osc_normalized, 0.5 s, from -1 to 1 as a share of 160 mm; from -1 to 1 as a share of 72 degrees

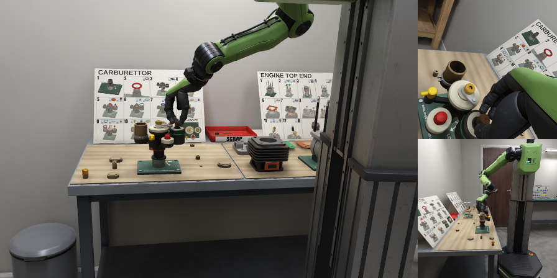R 289 -406 151, 0 0 -100, 75 -66 1, 16, tips 18 31 124, 23 61 124, 6 62 124, -10 42 58. Base. Camera 220 719 414, -2 -96 -27, -100 1 4

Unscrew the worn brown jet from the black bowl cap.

[0.000, -0.004, 0.003, 0.040, 0.005, -0.762, 0.63, -0.012, -0.005, 0.002, 0.000, 0.012, 0.006, 0.000, 0.013, 0.006, 0.000, -0.008, 0.041, 0.000, 0.000, 0.000]
